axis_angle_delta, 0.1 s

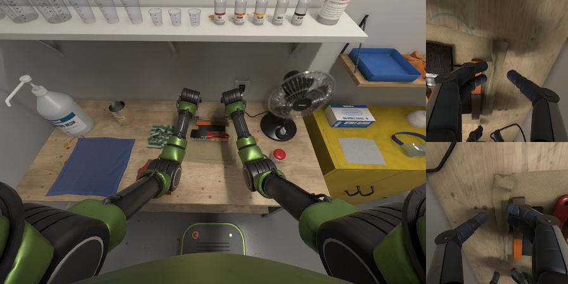R 742 -86 965, 15 0 -99, -99 4 -15, 30, tips 0 -24 145, 12 23 146, -12 23 147. L 743 101 965, 14 0 -99, 99 3 14, 31, tips 0 25 145, 12 -23 146, -12 -23 147. Base. Head 0 58. Camera 104 0 1677, 53 0 -85, 0 -100 0

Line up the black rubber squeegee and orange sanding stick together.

right position: -0.1 0.0 0.2; rotation: -0.29 0.96 0.04 0.3; gripper: 3.1; thumb: 0.0 0.0 0.0; index: 0.0 0.0 0.0; middle: 0.0 0.0 0.0
left position: 0.0 0.0 0.2; rotation: -0.02 1.00 -0.07 0.5; gripper: 3.0; thumb: 0.0 0.0 0.0; index: 0.0 0.0 0.0; middle: 0.0 0.0 0.0
base: 0.0 0.0 0.0
